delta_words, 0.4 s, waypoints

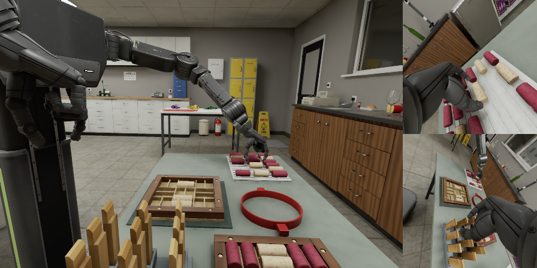R -182 59 254, 0 100 0, 64 0 77, 15, tips 12 20 104, 13 60 105, 5 36 62, -9 34 55, -18 32 50. L 216 249 755, 0 100 0, -100 0 1, 37, tips 12 -5 105, 12 -73 105, 6 -37 62, -8 -34 55, -18 -33 50. Base. Camera 301, 0 21 98, 100 -2 0

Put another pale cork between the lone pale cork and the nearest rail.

R right 0 tipaway 0 close 1t500500500i500499500m500500500r500500500l501500499 L down 23 tipaway 0 close 7t500496500i500505500m500500499l500500500 B500500500
